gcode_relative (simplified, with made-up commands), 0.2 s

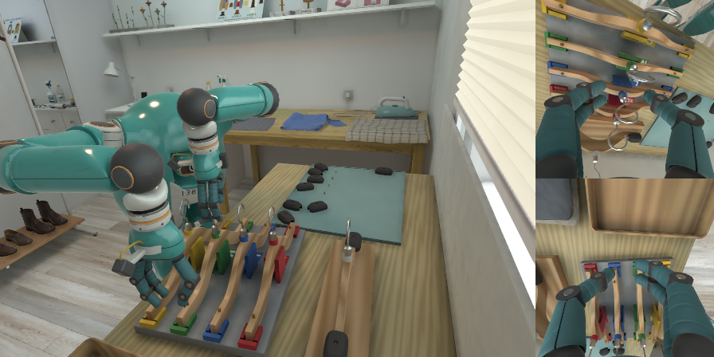R 569 -345 174, 0 1 -100, -88 -47 0, 27, tips 0 -22 146, 12 21 147, -12 22 147. L 446 -145 218, -8 11 -99, -64 76 14, 52, tips 0 36 146, 12 -34 146, -12 -34 147. Base. Camera 1004 -512 563, -66 63 -40, 71 70 -7

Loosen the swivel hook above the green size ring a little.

T1 G91 G1 X0.0 Y0.0 Z0.0 A0.0 B0.0 C0.0 S26.8
T2 G91 G1 X-0.3 Y-0.9 Z-11.6 A0.0 B0.0 C0.0 S52.5
